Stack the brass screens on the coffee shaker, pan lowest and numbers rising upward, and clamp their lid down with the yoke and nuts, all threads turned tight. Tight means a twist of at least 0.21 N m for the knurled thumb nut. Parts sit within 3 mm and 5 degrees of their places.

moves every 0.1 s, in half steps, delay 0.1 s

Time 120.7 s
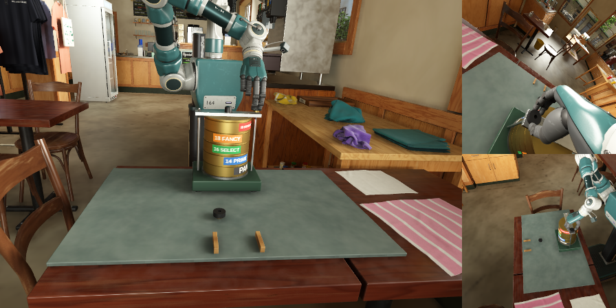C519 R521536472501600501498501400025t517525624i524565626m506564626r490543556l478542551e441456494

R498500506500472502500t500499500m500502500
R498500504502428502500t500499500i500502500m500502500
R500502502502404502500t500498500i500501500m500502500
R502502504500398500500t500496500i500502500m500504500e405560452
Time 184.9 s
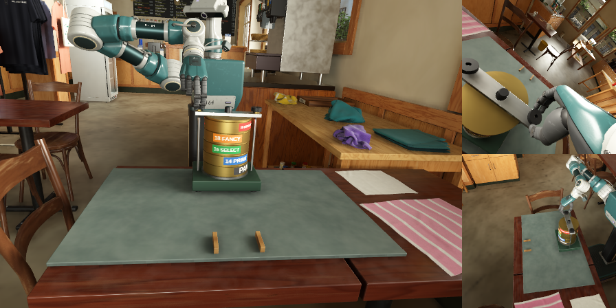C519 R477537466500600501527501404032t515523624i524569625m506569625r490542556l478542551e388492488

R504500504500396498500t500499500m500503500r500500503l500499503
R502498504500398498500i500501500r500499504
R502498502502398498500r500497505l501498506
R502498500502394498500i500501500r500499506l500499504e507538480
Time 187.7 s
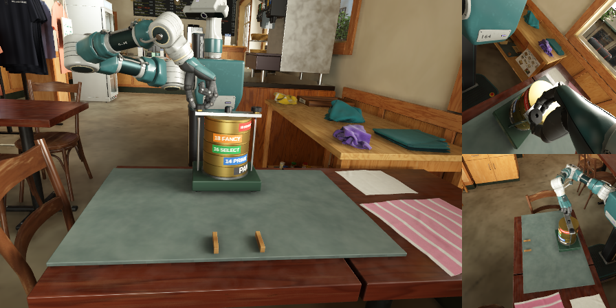C519 R477537466498600500596501528024t515528624i524568625m506566625r490540559l479540554e383507486

R502500502498606500500
R502500504498602500500m500491497r500501498l500501498e471486537
R502500504498600500500
R502500502500598500500
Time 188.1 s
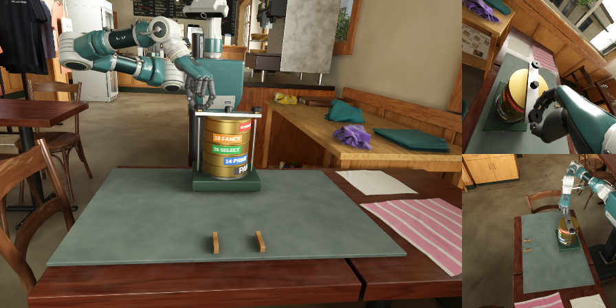C519 R477537466499600500593501462024t515528624i524567625m506566625r490540557l479541552e378506492

R502500502500600500500i498491498r500502499l500501499
R502500502498602502500e538444481
R502498502498604502500
R502498502498608502500e579420468
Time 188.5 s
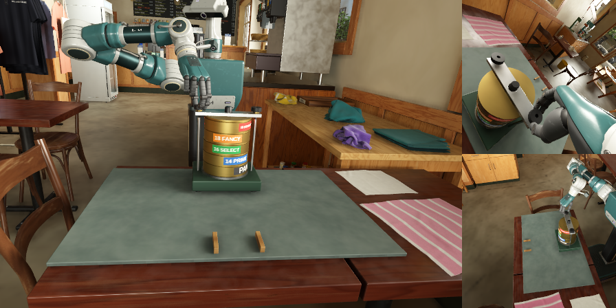C519 R477537466500600501543501410024t514527624i523567625m507566625r490542556l478542551e382497491

R502498500498608502500
R502498500498604504500t503516496i499494499m499493498
R500498500498566502500t501507498i500498499m500498499
R500498500500516502500t501500500i500501500m500501500
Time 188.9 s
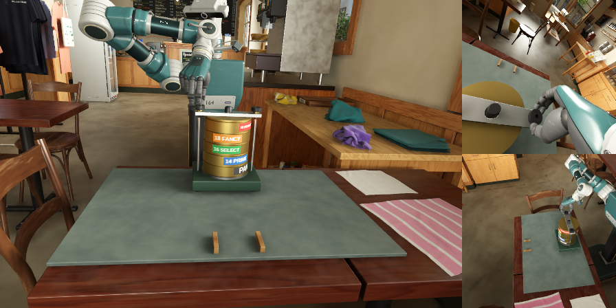C519 R478537466501600500468501405025t513526624i523566625m506565625r490542556l478542551e403481483

R500500500502460502500t501500500i500502500m501502500e462520511
R502500502502418502500t501500500i500503500m500503500
R500500504502398500500t500500499i500503500m500503500
R500502504502394500500t500498500i500504500m500504500e407578538
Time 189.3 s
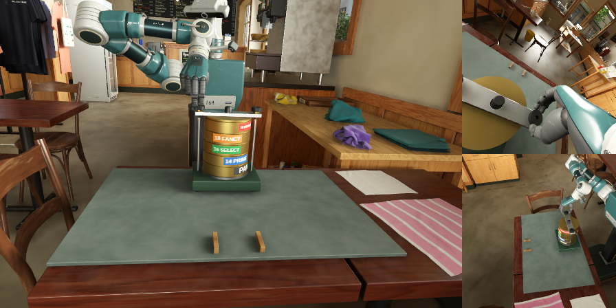C519 R478537466500600501506501400030t515524625i523569625m507568625r490542556l478542551e395485485

R502500502500394500500t500497500i500502500
R504498502500396498500m500503500r500499502l500499501
R502498502500398498500i500501500m500502500r500499504l500499504
R502500502500398498500l501498506
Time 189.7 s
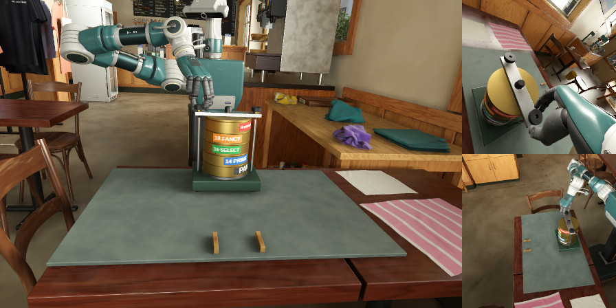C519 R477537466499600501579501439036t515521624i523571625m507572625r490541558l478541552e378503493

R502500502502396498500r500499506l500500504
R502498502502396498500r500499505l500500502
R502498502500394498500r500499505l500500502
R502498502500394498500r500500502
